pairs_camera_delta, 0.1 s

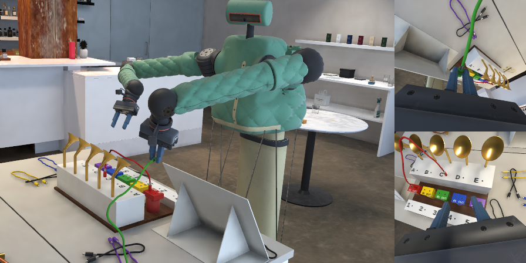R -366 -28 2000, -29 87 -40, -92 -15 35, 50. L -132 81 1354, -17 78 61, -90 -38 24, 12. Base. Camera 780, 6 -97 -25

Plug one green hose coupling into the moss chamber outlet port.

R: position x=+0 y=+0 z=+0 | L: position x=-6 y=-48 z=+14 rotation rx=-1.0 ry=+0.7 rz=+3.1 grip=-12 | base forward=+0 left=+0 turn_left=+0.0
